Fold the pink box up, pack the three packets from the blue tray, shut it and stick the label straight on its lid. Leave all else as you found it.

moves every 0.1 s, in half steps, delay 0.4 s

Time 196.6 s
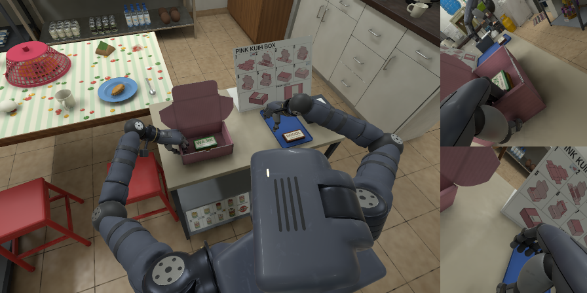C554 R568682416500600501467499594061t515509624i521585626m504585625r487585621l472587609e646651363 L470703390521598505405522477004t513462624i519443625m505442625r489443620l472441609e430672309

R557534504
R523540502 Lt504478491i499518492
R505526502500500500500
R500508500
hold
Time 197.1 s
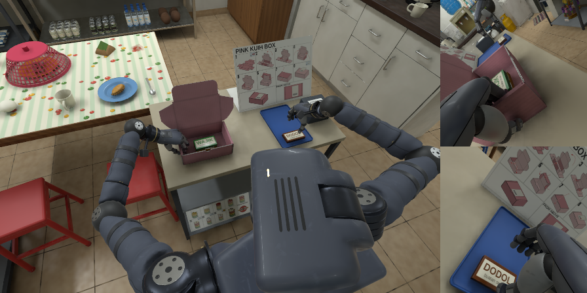C554 R595686418501600501466500594061t515509624i521585626m504585625r487585621l472587609e663644344 L470703391521598505405522477004t514462624i521443625m505442625r489443620l473441609e430672309

R500500500
R500504500
R500520500
R500534500
R500536500
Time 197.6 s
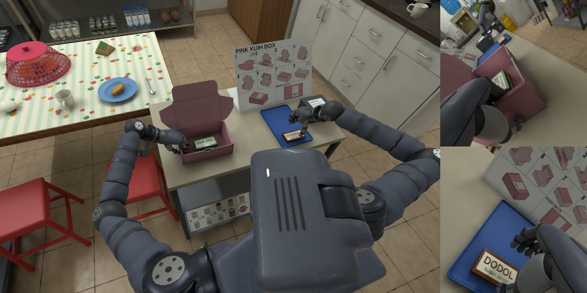C554 R596691418501600501466500594061t515509624i521585626m504585625r487585621l472587609e665643342 L470703391521598505405522477004t515462624i522443625m505442625r489443620l473441609e430672309

R500530500 Lt505478490i498519491l499501500
R499528498
R499524498
R500516500 Lt501478491i493521490r500503499l501501500
hold
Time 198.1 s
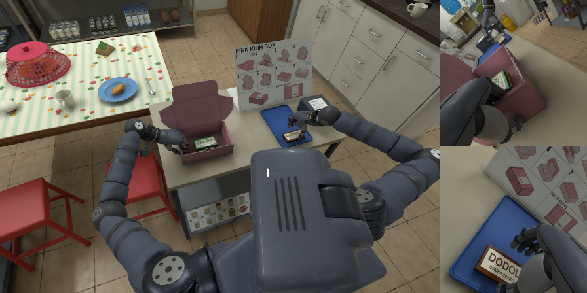C554 R596699418501600500466500594061t515509624i521585626m504585625r487585621l472587609e665644342 L470703391521598505405522477004t515462624i524443625m505442625r489443620l473441609e430672309

hold
Li501515494
Rt500505500i500496500m500495500r500495500l500495500 Li503513495
hold
Rm500495500r500495500l500495500 Li501516493
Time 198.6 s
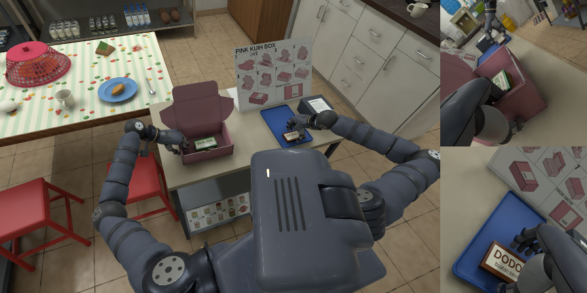C554 R596702418501600501466500594061t515509624i521585626m504585625r487585621l472587609e664645342 L470703390521598505405522477004t515462623i517444625m505443625r489443620l473442609e430672309

Rt500504500i500495500m500495500r500495500l500495500
Rt500504500i500495500m500495500r500495500l500495500 Li500517492l499501500
Rt500504500i500494500m500495500r500495500l500495500
Rt500499500i500494500m500499500r500496500l500495500
Rt500503499i500497499r500495500l500496500 Ll500502499
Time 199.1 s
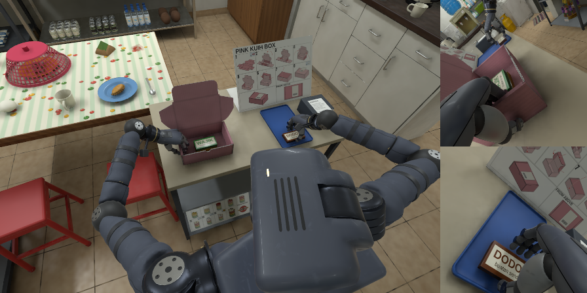C554 R596702418501600501466500594051t515514625i521580626m504579625r487579621l472581609e664645342 L470703391521598505405522477004t516462623i520443625m505443625r489443620l473442610e430672309

Rt500510499i500496499m500498499
Rt501517498i500494499m500497499
Rm500496499r500499500
Rt500512498r500497500l500498500
Rt500507499i499494499
